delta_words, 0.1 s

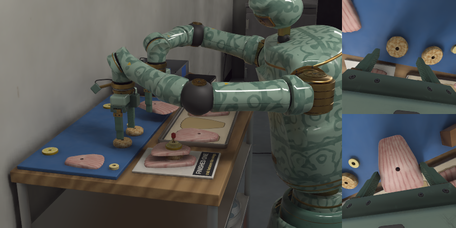R -56 540 1689, 0 100 0, 50 0 87, 98. L -146 538 1440, 1 100 1, 26 -1 97, 89. Base. Camera 601, 0 32 95, 100 1 0

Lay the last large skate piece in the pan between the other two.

R right 14 up 2 near 4 ccw 18 tipright 1 close 4 L left 13 near 4 tipnear 1 tipleft 1 close 2 B500500500
